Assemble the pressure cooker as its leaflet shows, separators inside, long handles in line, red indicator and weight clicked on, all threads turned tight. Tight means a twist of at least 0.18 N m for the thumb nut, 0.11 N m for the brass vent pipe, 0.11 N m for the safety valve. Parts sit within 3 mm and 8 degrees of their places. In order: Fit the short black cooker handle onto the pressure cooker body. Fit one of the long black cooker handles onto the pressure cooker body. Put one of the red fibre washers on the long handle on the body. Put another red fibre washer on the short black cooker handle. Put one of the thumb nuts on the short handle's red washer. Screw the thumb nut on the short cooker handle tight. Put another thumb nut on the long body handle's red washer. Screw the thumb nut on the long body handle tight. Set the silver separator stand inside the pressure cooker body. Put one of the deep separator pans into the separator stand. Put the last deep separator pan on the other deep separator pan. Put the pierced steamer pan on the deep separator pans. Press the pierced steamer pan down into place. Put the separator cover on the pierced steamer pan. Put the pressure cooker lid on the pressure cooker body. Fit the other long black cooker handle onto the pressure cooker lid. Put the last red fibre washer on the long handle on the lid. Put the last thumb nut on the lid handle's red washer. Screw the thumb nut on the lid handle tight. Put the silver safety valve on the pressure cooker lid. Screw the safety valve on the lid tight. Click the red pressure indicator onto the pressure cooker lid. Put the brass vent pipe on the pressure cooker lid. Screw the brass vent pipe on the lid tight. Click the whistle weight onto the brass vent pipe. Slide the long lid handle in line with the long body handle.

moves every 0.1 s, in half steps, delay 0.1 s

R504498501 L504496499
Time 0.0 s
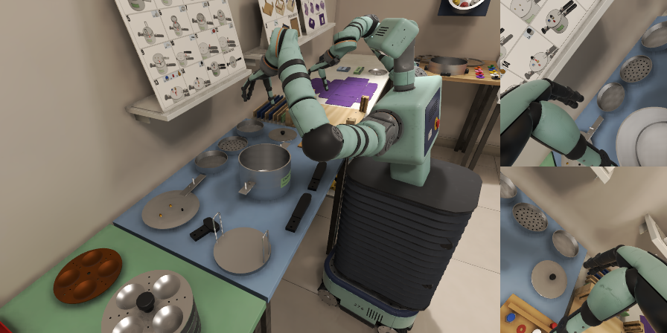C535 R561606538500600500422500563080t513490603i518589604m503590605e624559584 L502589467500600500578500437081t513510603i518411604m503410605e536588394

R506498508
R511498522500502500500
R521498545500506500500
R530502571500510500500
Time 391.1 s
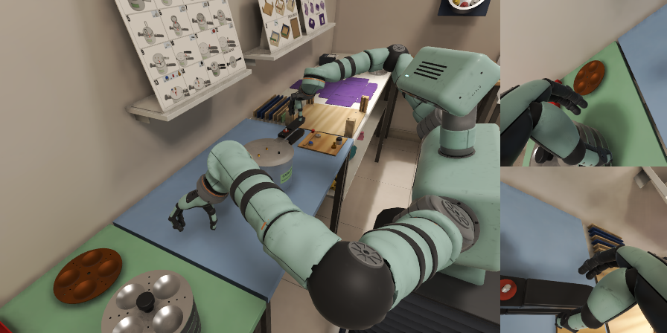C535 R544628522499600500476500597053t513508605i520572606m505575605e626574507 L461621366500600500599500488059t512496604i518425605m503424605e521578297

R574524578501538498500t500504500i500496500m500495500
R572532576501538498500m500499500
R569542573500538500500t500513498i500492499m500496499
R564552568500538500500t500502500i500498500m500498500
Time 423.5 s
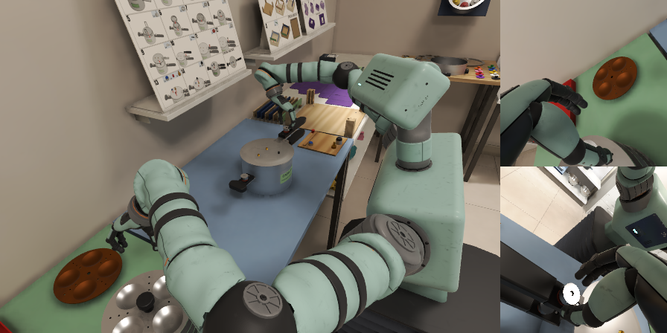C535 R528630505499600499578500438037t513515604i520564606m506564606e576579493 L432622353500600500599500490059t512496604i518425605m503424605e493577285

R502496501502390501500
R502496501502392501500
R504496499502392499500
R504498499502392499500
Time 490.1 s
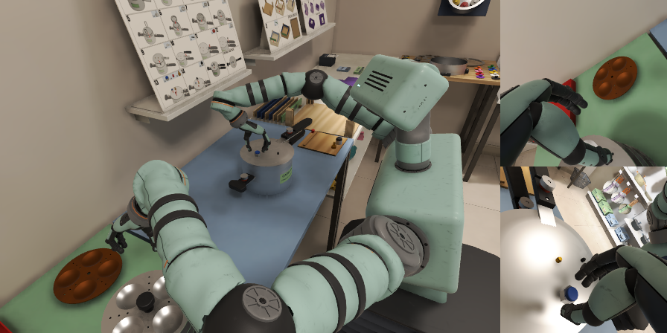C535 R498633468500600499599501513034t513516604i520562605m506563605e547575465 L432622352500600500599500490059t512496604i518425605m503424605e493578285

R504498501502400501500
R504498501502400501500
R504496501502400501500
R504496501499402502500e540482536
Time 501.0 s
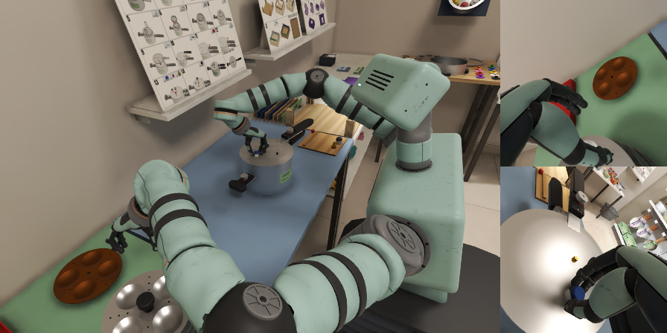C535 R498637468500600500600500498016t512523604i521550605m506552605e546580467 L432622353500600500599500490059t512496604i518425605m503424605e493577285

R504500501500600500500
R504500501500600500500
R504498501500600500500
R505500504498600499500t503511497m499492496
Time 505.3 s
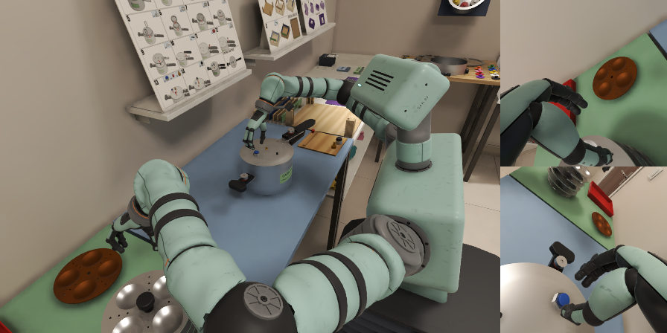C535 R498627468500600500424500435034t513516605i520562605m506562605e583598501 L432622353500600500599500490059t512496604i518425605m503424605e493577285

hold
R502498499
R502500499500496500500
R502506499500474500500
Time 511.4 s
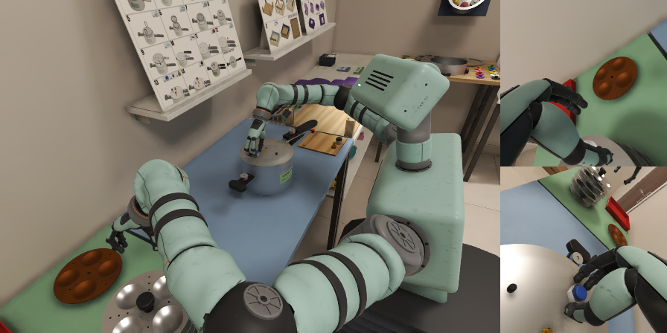C535 R498637468500600500437500422033t511517604i520562605m503564605e581604501 L432622353500600500599500490059t512496604i518425605m503424605e493577285

R502498499500496500500t501499500i500501500m503499500
R500498500500476500500i500499501
R500498500500454500500
R500498500500446500500
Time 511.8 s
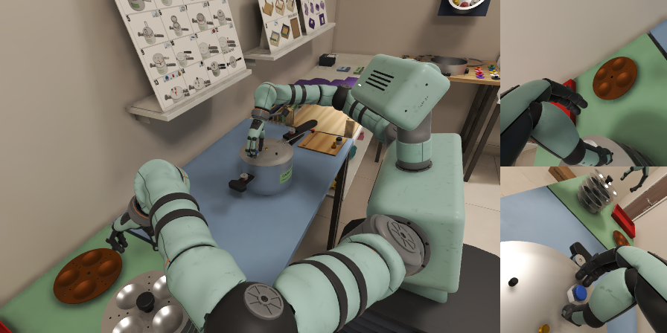C535 R498638468500600500453500412034t512516604i520563605m505563605e577604500 L432622353500600500599500490059t512496604i518425605m503424605e493577285

R500496500500448500500t501502500i500497500m500498500
R500494500501468502500t501504501i500494500m500496501
hold
R504496499500498500500t500504500i500494500m500495500
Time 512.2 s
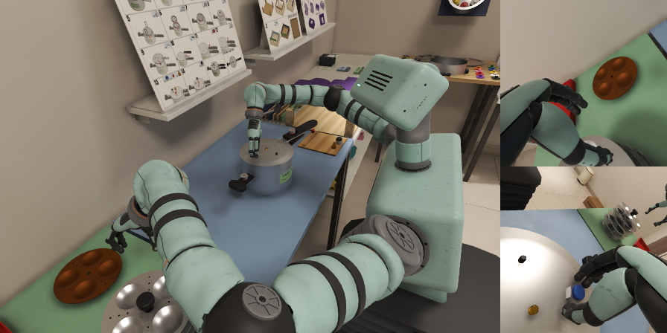C535 R497637469500600500476500403028t513519605i520558606m505560606e572603497 L432622353500600500599500490059t512496604i518425605m503424605e493577285

Rt500505500i500494500m500494500
Rt500505500i500494500m500494500
Rt500504500i500494500m500494500
Rt500500499i500498500m500499500
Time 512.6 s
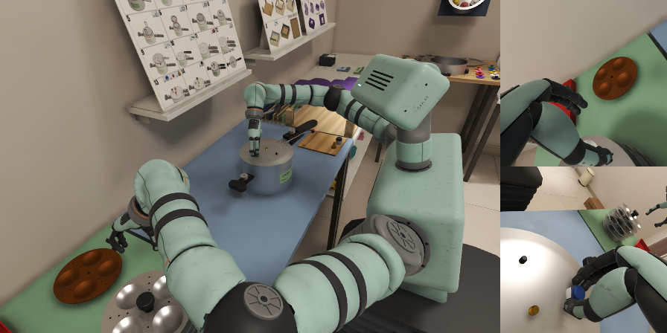C535 R497637468500600500476500403018t513523605i520553606m506555606e572603497 L432622353500600500599500490059t512496604i518425605m503424605e493577285

Rt501511497i499494498m500494497
Rt502523491i498489495m499489494
Rt503531486i497484493m499485492
Rt503530487
Rm499485493
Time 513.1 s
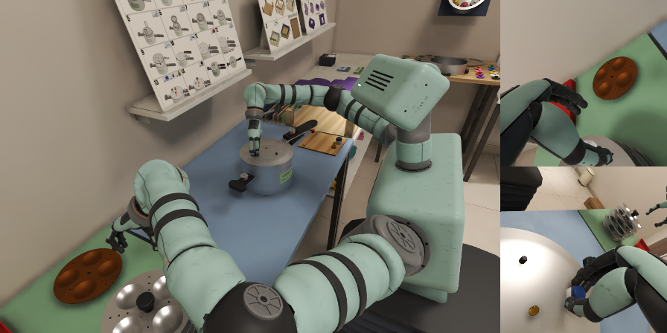C535 R497637468500600500476500403014t514526604i520551605m505553605e572603497 L432622353500600500599500490059t512496604i518425605m503424605e493577285

hold
Ri498484494
Rt502528487
hold
R502496501500502500500
R500498500500514500500
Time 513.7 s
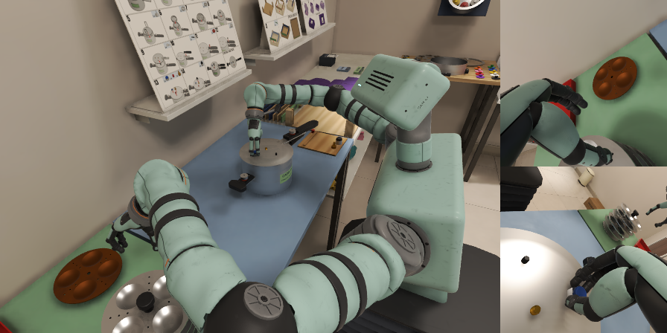C535 R497637468500600500476500403011t514527603i521549605m503553605e572603497 L432622353500600500599500490059t512496604i518425605m503424605e493577285

R500500500500530500500
R502500501502562501500
R501500502502586501500t501527488i497489495m501483492
R499500502498562499500
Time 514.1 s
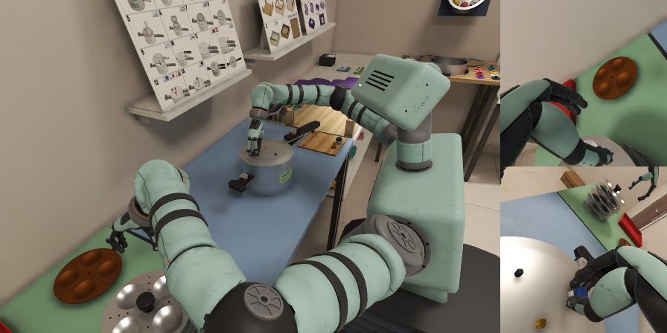C535 R497637469500600501438501422010t510527603i520544603m504555605e581604501 L432622353500600500599500490059t512496604i518425605m503424605e493577285

Rt505527488i498495498m500481491
R501498498500504500500
Rt508527488i499499500m499479490
R500500500
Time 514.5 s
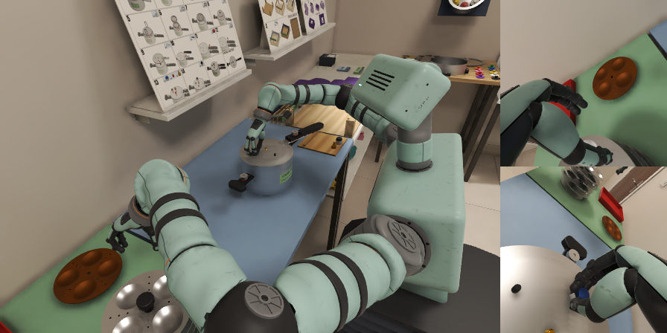C535 R497637468500600500430500428009t508527603i519541602m505556606e582604502 L432622353500600500599500490059t512496604i518425605m503424605e493577285

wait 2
R502498501t509527487i499500500
Rt507521492m496483493
Rt502507498i499500500m498494498
Rt500499500i501500500m500500499
Rt500498500i501501500m501501500
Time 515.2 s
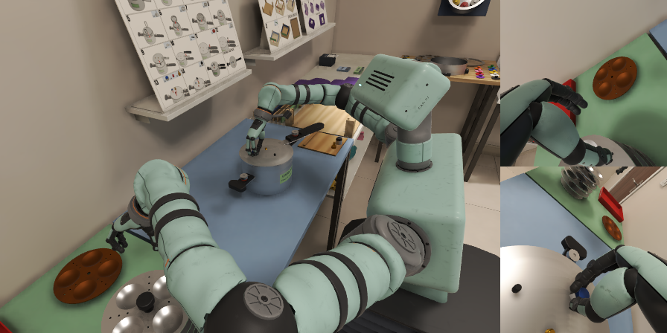C535 R497637468500600500430500428010t508526603i519542602m509557606e582604502 L432622353500600500599500490059t512496604i518425605m503424605e493577285

R500498500t501498500i501502500m501501500
Rt501498500i500503500m501502500
Rt501495500i500510501m500505499
Rt502491501i501519503m498508499
Rt503493501i502523503m497505499
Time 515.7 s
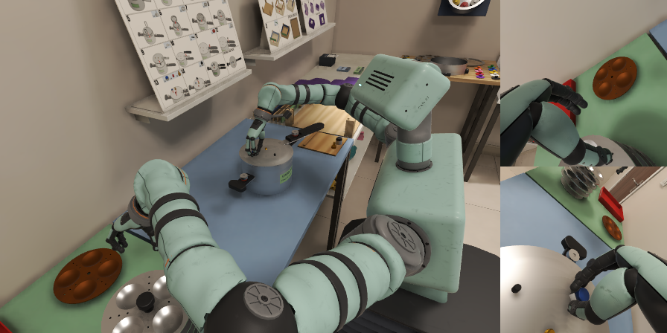C535 R497637469500600500430500428022t509521604i520548602m510562605e582603502 L432621353500600500599500490059t512496604i518425605m503424605e493577285

Rt503495501i500523502m497501500
Ri500508501m497499500
Ri499500500m498498500
R504496499500496500500t501500500i500495500
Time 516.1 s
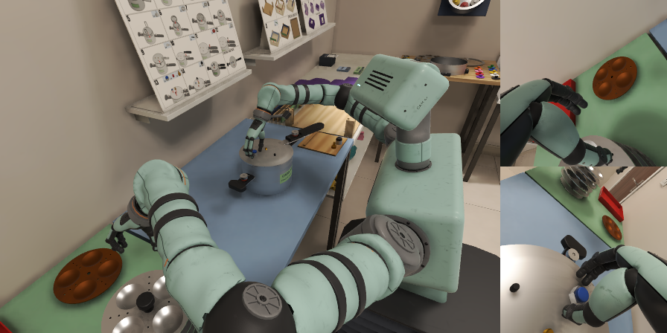C535 R497637469500600500430500428037t512516604i520567605m506563605e582603502 L432622353500600500599500490059t512496604i518425605m503424605e493577285

R502498499500468500500i500496500
R501500498500438500500
R498498499500426500500
R498496499499424502500
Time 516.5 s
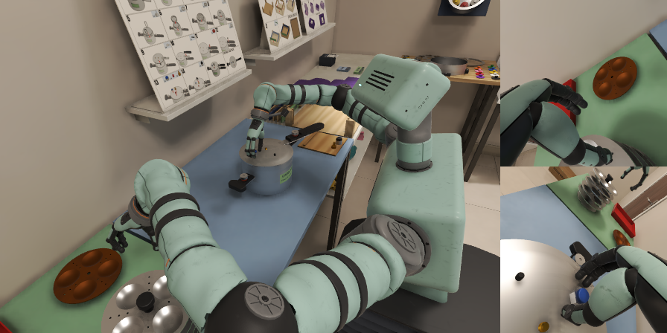C535 R497638469500600500456500410034t512516604i520563605m505563605e574603499 L432622353500600500599500490059t512496604i518425605m503424605e493577285

R499494498499424502500
R499494496500430500500t500502500i500498500m500498500
R501494498502456501500t500505500i500496500m500496500
Rm500496500
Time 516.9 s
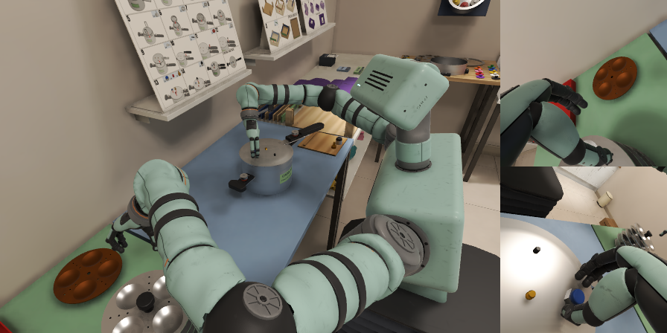C535 R496637468500600499508499400032t513517604i520562605m505562605e563599492 L432622353500600500599500490059t512496604i518425605m503424605e493577285

Rt500505500i500496500m500496500
Rt500499500i500496500m500496500
Ri500496500m500496500
Ri500496500m500496500
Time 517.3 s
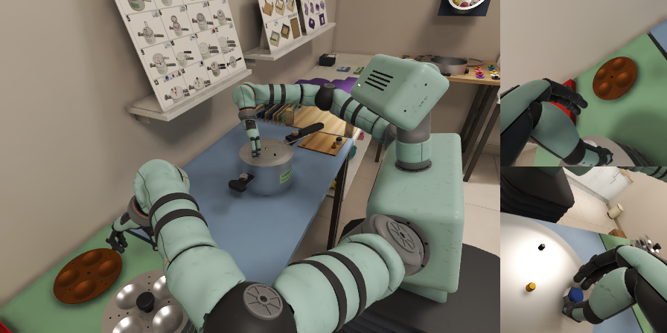C535 R496637469499600500511500401025t512519605i520557605m505557605e563599492 L432622353500600500599500490059t512496604i518425605m503424605e493577285

Ri500496500m500496500
Ri500496500m500496500
Ri500496500m500496500
Ri500496500m500495500
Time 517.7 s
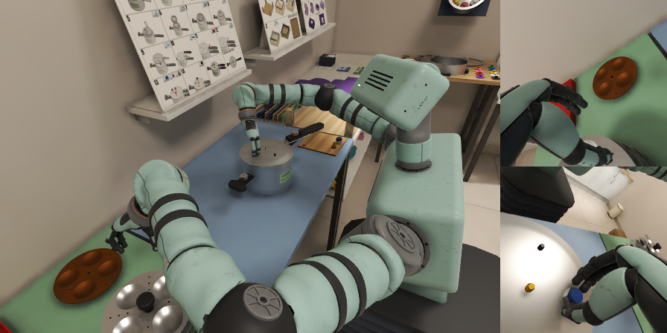C535 R496637468500600500510500401022t513517605i520552605m505552605e563599492 L432622353500600500599500490059t512496604i518425605m503424605e493577285

Ri500496500m500495500
Ri500496500m500501500
Ri500495500m500501500
Ri500495500
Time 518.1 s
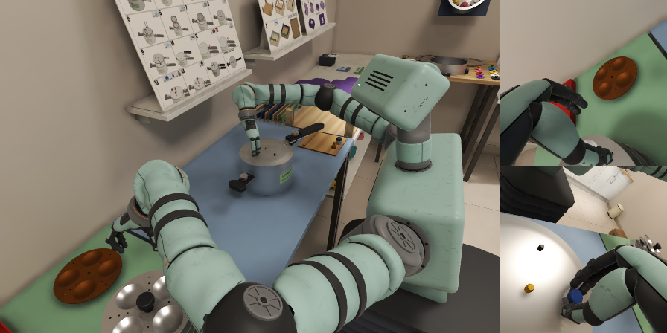C535 R496637468500600500510500401020t513517605i520548606m505551605e563599492 L432622353500600500599500490059t512496604i518425605m503424605e493577285

Rt501508499i499498499m500496499
Rt501516497i498495497m500492497
Rt501517496i498494497m499492497
Rt501519495i498492496m499491496
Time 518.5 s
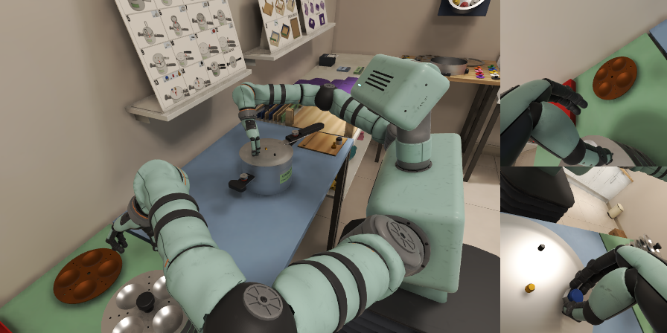C535 R496637468500600500510500401015t513520604i520547605m505549605e563599492 L432622353500600500599500490059t512496604i518425605m503424605e493577285

Rt502521494i498490496m499490495
Rt502522493m500489494
hold
Rm499489495
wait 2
R502498499500506500500t502523492m499488494
R502500499500538500500t502522493
R502502499500574500500
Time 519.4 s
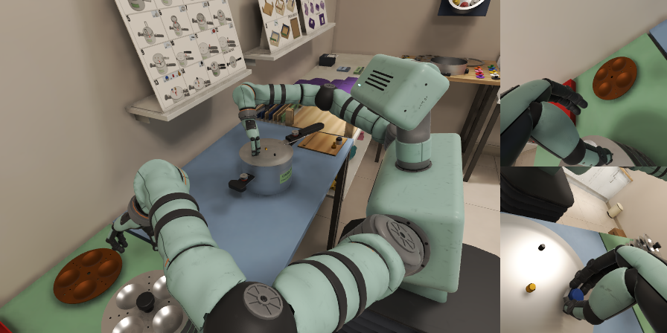C535 R496637468500600500504500400014t512520604i521546605m505549605e566600494 L432622353500600500599500490059t512496604i518425605m503424605e493577285

R504502499500596500500t503523492i497490496
R502500499498600499500t507526490i497490495m500486493
R502498499498564501500t511529489i497490495m500484491
R502498501498522501500t515530489i497490495m499482491
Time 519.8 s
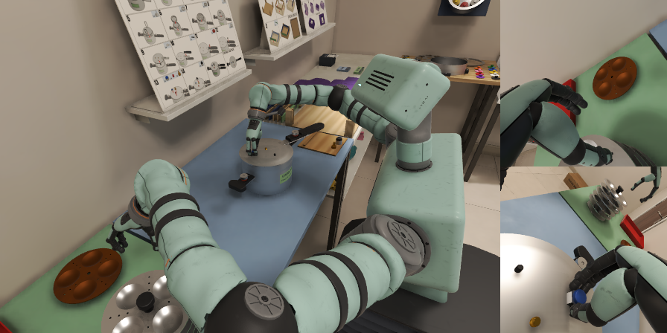C535 R496637468500600500442500418012t503522603i520543604m506551605e579604500 L432621353500600500599500490059t512496604i518425605m503424605e493577285

Rt517529489m499481490
R501498498t518529489m503483491
R502498499500502500500
hold
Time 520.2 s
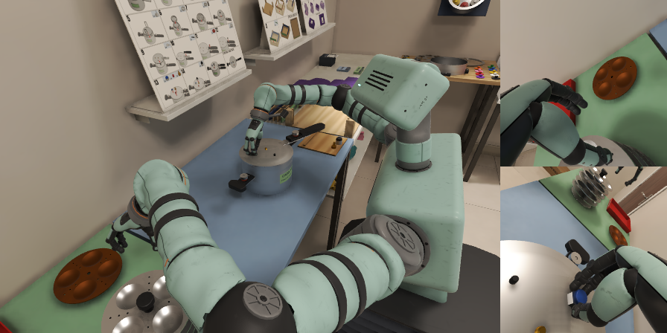C535 R496638468500600500439500421012t503522603i520544604m505550605e579604501 L432622353500600500599500490059t512496604i518425605m503424605e493577285

Rt518530488m497481489
R504496499t514523493i498492496m496484492
Rt505508499i499497499m498495498
R502496499t500499500i500501500m501500500
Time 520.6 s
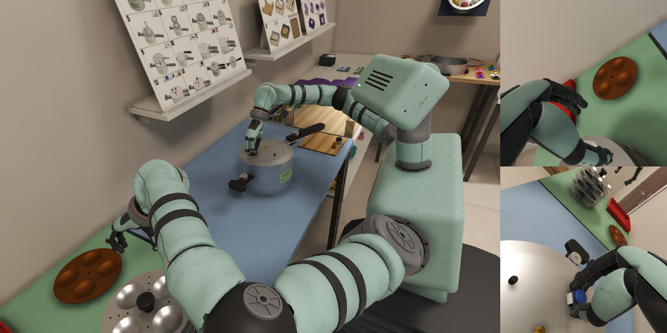C535 R496637468500600500439500421012t504522603i520544604m507551606e579604501 L432622353500600500599500490059t512496604i518425605m503424605e493577285

Rt500499500i500502500m501501500
Rt501498500i500502500m501502500
Rt501498500i500503500m501502499
Rt503495500i501508500m500506499
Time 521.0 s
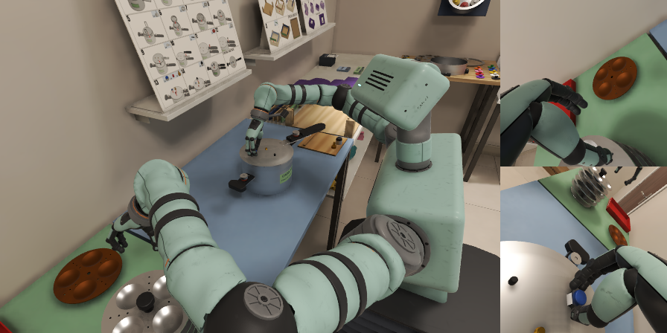C535 R496637468500600500439500421018t502519603i521546604m508553606e579604501 L432622353500600500599500490059t512496604i518425605m503424605e493577285

Rt507496501i500513501m499506500
Rt509498501i499511501m498505500
Rt507502501i499506501m498502500
Rt504501501i499505501m498503500
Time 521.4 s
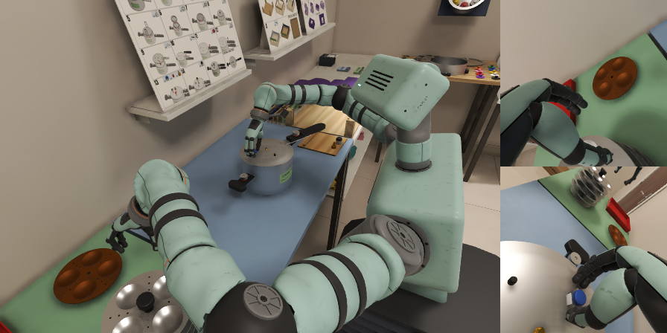C535 R496637468500600500438500421030t510516604i520558605m507559605e579604501 L432622353500600500599500490059t512496604i518425605m503424605e493577285

R502490501t502500500i500504500m499504500
R502482501t501499500m499503500
R502472499
R502464499
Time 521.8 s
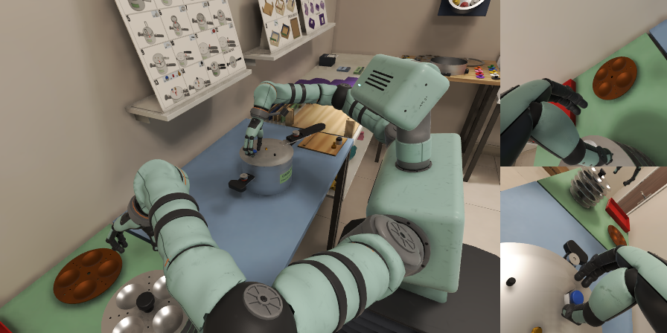C535 R496635468500600500439500421033t512516604i520562605m506562605e579602500 L432622353500600500599500490059t512496604i518425605m503424605e493577285

R504458499
R502460499
R502474501
hold
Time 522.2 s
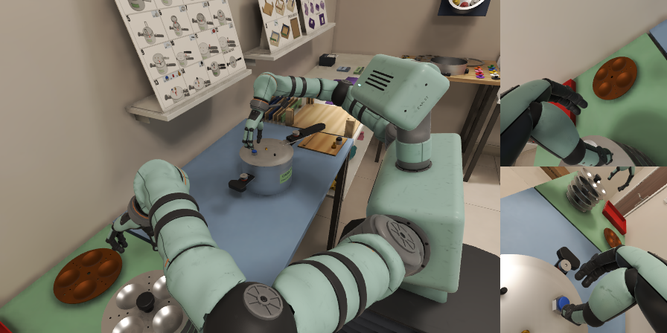C535 R496627468500600500439500421033t512516604i520562605m505562605e578599500 L432622353500600500599500490059t512496604i518425605m503424605e493577285

hold
hold
hold
R512498510500490500500t500502500i500498500m500498500
R522498525500476500500t501506500
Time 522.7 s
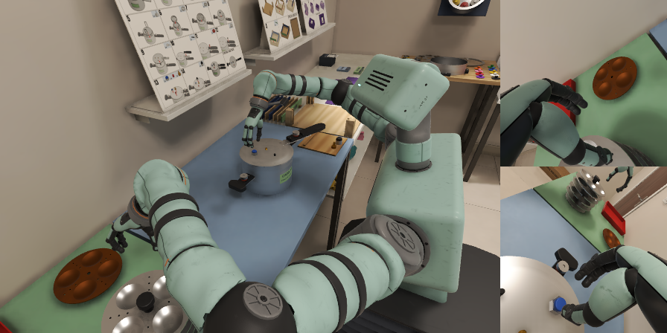C535 R497627469500600500441500419033t512516604i520562605m505562605e579599500 L432622353500600500599500490059t512496604i518425605m503424605e493577285

R539500548500458500500t500502500
R552502568500442500500
R560504577500434500500t500498500
R561506579502430501500
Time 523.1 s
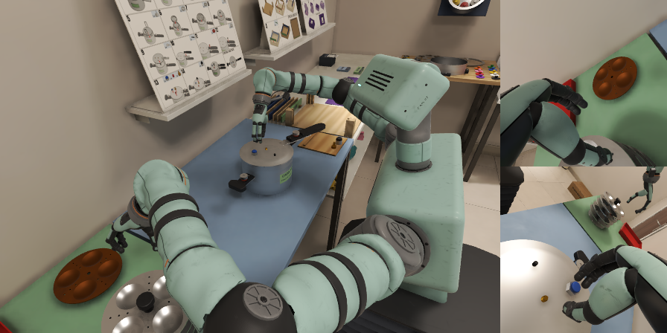C535 R507628483500600500477499403029t512519604i520560605m505561605e580597500 L432622353500600500599500490059t512496604i518425605m503424605e493577285

R563508580502428501500
R564510578501428498500
R562512577502428499500
R559512579502430499500
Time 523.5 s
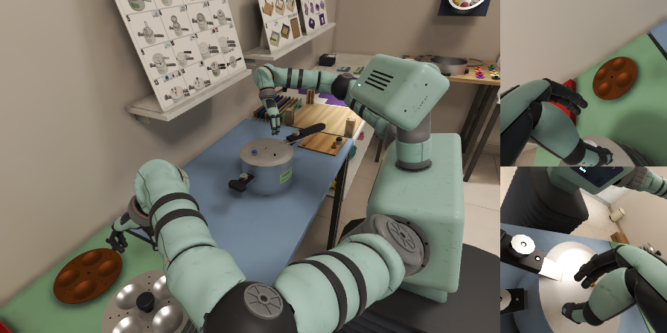C535 R518631499499600499525499403030t513518604i520560605m505561605e578590498 L432622353500600500599500490059t512496604i518425605m503424605e493577285

R561514579502430499500
R562514577504428499500
R564514578504428499500
R565516580502428499500
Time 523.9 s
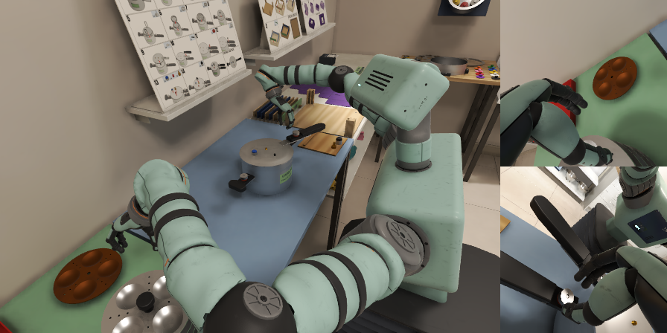C535 R531634516499600499571500430030t513518604i520560605m505560605e575583494 L432622353500600500599500490059t512496604i518425605m503424605e493577285

R565520580502426499500
R563522580504428499500
R563522580504428499500
R562524577502426499500
